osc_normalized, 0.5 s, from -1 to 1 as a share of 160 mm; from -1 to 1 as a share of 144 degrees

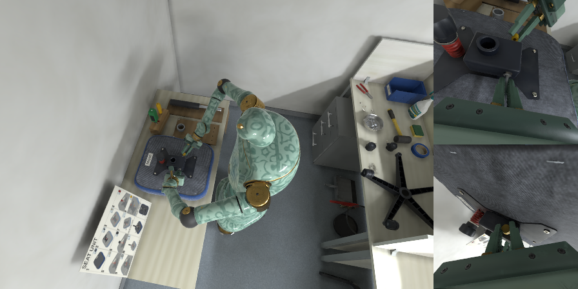R 428 -156 105, 56 56 -61, -78 12 -61, 17. L 456 -18 99, -11 -71 -70, -99 16 -1, 7. Base. Camera 263 523 1517, -3 -47 -88, -100 -2 4

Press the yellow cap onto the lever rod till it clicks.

[0.032, 0.067, -0.019, 0.000, 0.000, 0.000, 1.00, 0.000, 0.000, 0.000, 0.000, 0.000, 0.000, 1.00, 0.000, 0.000, 0.000]
